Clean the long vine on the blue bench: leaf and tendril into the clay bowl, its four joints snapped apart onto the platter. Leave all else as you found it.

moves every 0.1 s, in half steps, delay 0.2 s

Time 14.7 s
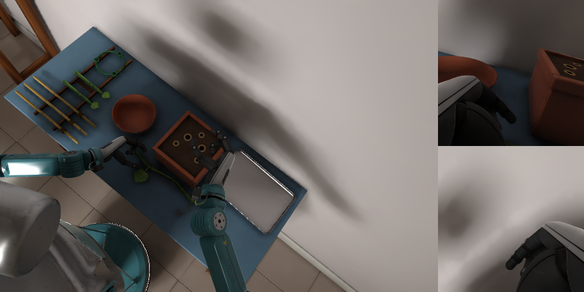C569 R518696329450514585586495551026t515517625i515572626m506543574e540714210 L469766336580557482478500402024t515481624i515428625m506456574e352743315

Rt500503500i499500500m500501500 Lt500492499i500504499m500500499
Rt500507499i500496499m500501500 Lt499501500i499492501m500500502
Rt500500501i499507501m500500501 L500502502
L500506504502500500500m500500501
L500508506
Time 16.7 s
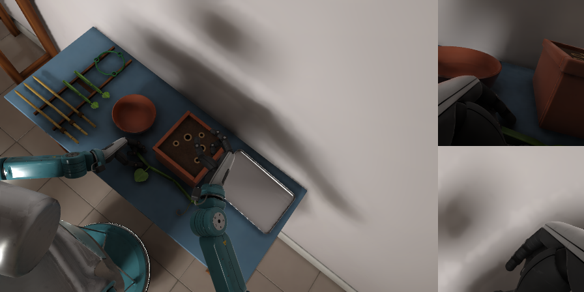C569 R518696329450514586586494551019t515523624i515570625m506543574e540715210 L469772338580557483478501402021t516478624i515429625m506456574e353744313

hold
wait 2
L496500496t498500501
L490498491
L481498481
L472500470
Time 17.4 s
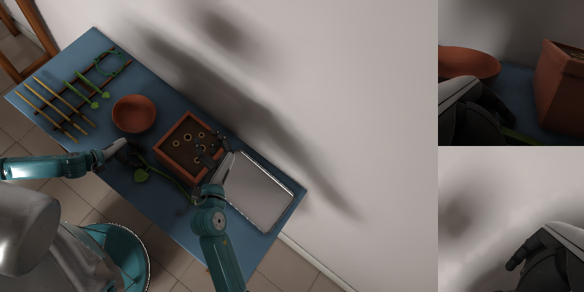C569 R518696330450514586586494551019t515523624i515570625m506543574e540715210 L468772337580557483478501402021t515478625i515428625m506456574e352744312

L468500462
L466500460
L466500462e468492470
L470498466t499501499e469490474
L479490477t500501499e479492485
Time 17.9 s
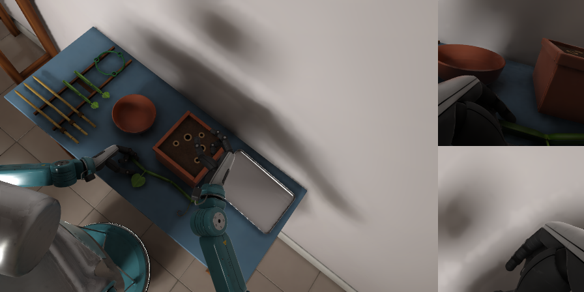C569 R518696329450514585586494551019t515523624i515570625m506543574e540715210 L461772329580557483478501402021t515478625i515428625m506456574e343743304

L493478486e490496495
L517470489t501500500e514506507
L541468488
L567476482500502498500
L583488474
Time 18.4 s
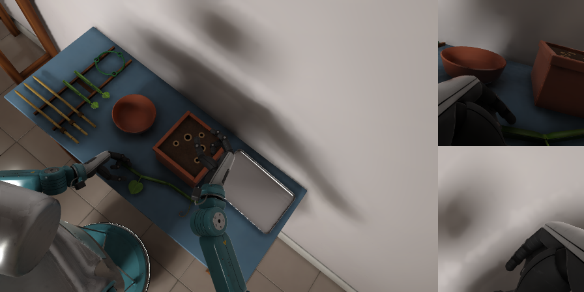C569 R518696330450514586586494551019t515523624i515570625m506543574e540715210 L461766323580557483479501402021t515479624i515428625m506456574e344744303

L592494471498504498500e593530491
L590496471e589522493
L569498478
L547498484500502500500
L522498493
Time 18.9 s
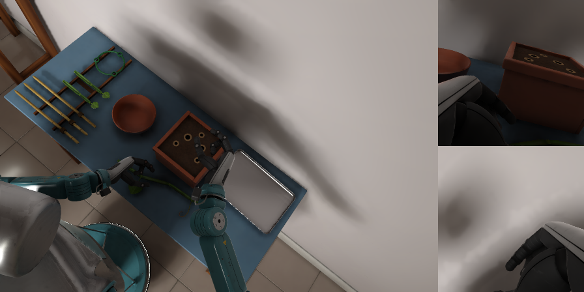C569 R518696330450514586586494551019t515523624i515570625m506543574e540714210 L481764317581556481476500403021t515478624i515428625m506456574e366750300

hold
L500500500
hold
hold
L502508500t500496500i500504500
L506516502t501492499i501507499m500500499
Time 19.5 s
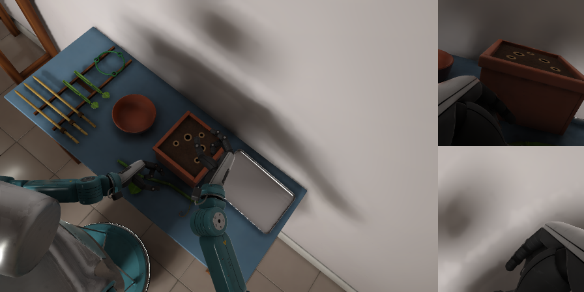C569 R518696329450514586586494551019t515523624i515570625m506543574e540714210 L486764316580556480476500403021t515478624i515428625m506456574e369751300

L512524503498502500500t500498500i500501500m499500500
L514530503t500495499i500504499m499500500
L508530502t501487497i502513497m500500498
L502526500t500498500i500502500m501500500
L500518500t501492498i501507498m501500498
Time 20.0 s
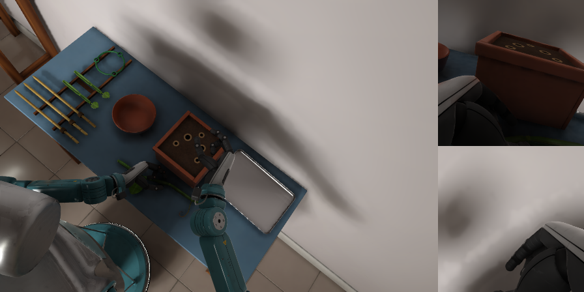C569 R518696330450514586586494551019t515523624i515570625m506543574e540714210 L488771316580556479475500403004t516467623i517439623m506457573e370751299

L500512500t499508502i498492502m500500502
hold
L500504500t499509502i499493502
Lt498507501i499495501
hold
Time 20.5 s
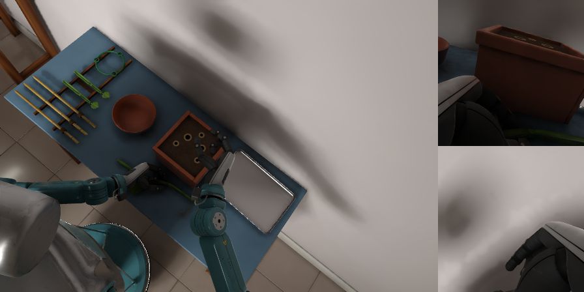C569 R518696329450514586586494551019t515523624i515570625m506543574e540714210 L488772316580555479475500403011t516472624i516435625m506457575e370751298

Lt498505501i499495501
Lt499495500i500502500
Li500503500
Lt499493499i500504500
Lt499495500i500504500
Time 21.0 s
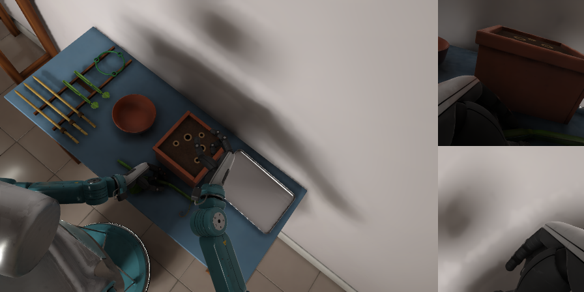C569 R518696329450514586586494551019t515523624i515570625m506543574e540714210 L488772316581555479475500403010t517471625i516435625m506456575e370751298

Lt499495500i500505500
Li500505500
Lt499495500i500506500
Lt498495500i500506500
Lt498495500i500507500
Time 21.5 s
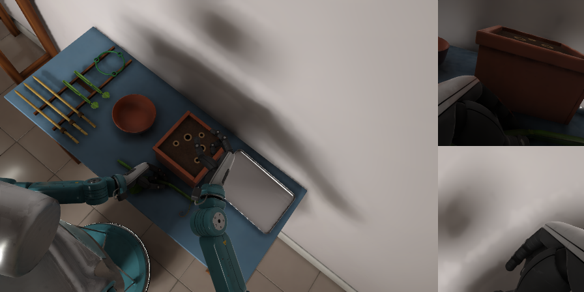C569 R518696329450514586586494551019t515523624i515570625m506543574e540714210 L488772316581555479475500403003t517466625i516439626m506456575e371751298

Lt498499499i500505499
Lt499493497i501508497m500500499
Lt500487495i502513494m500500497
Lt501482493i503516493
Lt500483494m500500497
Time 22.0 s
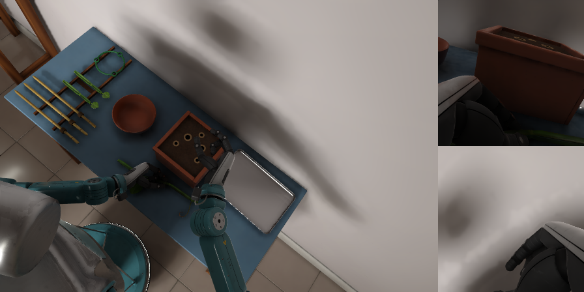C569 R518696329450514586586494551019t515523624i515570625m506543574e540714210 L488772316581555479475500403000t516464624i516443626m506456574e371751298

L500500500t500484494m500500497e500500508
L500490500m500500497
L500478502t499487496i501512496m500500497
L500468500t500492498i500508498m500500497
L500474500t501494498i500507498m500500497
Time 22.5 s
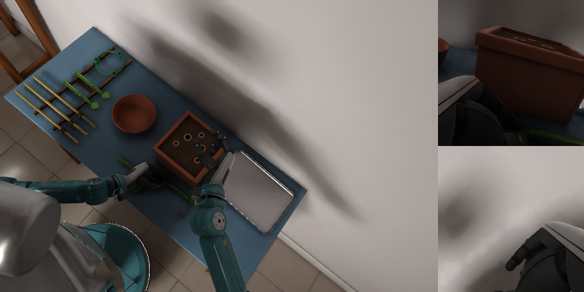C569 R518696330450514586586494551019t515523624i515570625m506543574e540715210 L488770316580556479475499403000t515462624i517443626m506456568e371751299

L500486500t502494498m500500497
Lm500500497
Lm500499498
hold
hold
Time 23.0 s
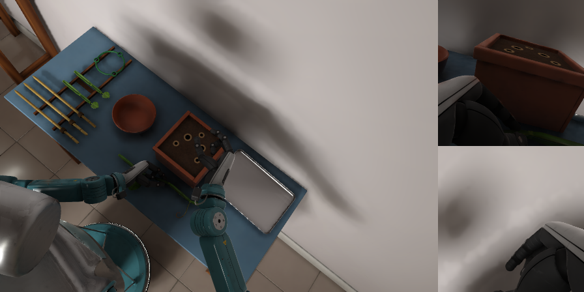C569 R518696329450514586586494551019t515523624i515570625m506543574e540715210 L488767316580556479475499403000t516463624i516443626m506456564e371751300

hold
hold
hold
hold
hold
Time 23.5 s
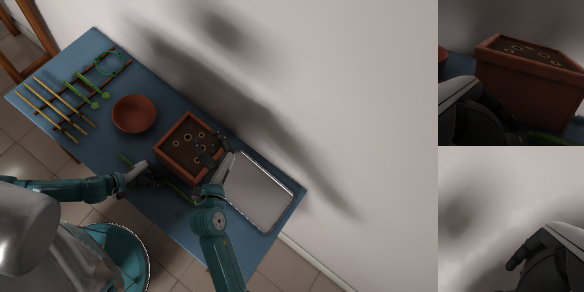C569 R518696329450514586586494551019t515523624i515570625m506543574e540715210 L488767316580556479475499403000t516463624i516443626m506455564e371751300

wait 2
R496500504500498498500 L500492500t502489497i502510496
R488500507500498496500 L500482500t502487496i502512495m500500499
R479500515500496492500 L500466500
R471502522501494490500 L500454500i502512496e507498514
R460502530501492486500 L500442500500500498500m500500499e511498519
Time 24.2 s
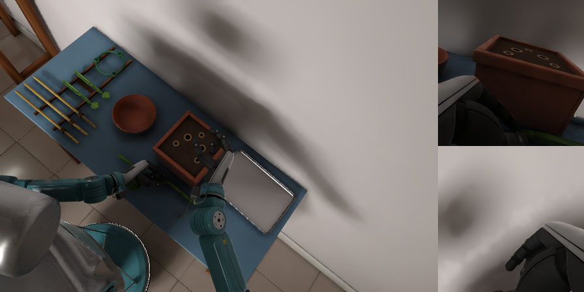C569 R516696331449514585585493552019t515523624i515570625m506543574e540715212 L488765316580556479475499403000t516462624i516444625m506455564e371751301

R450504533501490482500 L500436500
R444502537501488480500 L500432500
R442502541499488480500 L500434500
R440504541499488478500e495502562 L498438508498500500500
R440504541501488478500e493500560 L493444520494500502500e522492531
